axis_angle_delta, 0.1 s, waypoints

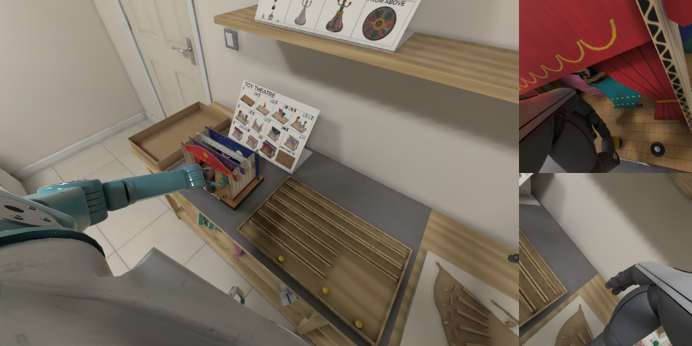R 395 -339 1074, 0 0 -100, 100 0 0, 96, tips 15 -12 123, 21 106 124, 4 106 125. L 462 444 798, 3 -4 -100, -84 -54 0, 0, tips 18 -38 107, 19 -52 108, 6 -44 74. Base. Head 28 49. Camera 102 37 1481, 58 31 -76, 47 -88 0

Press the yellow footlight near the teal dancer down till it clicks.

right position: 0.0 0.1 0.0
left position: -0.1 0.0 -1.0; rotation: 0.01 0.14 0.99 0.5; gripper: 0.1; thumb: 0.0 -0.1 -0.1; index: 0.1 0.0 0.0; middle: 0.0 0.0 0.0
base: 0.0 0.0 0.0
head: 0.6 -0.1
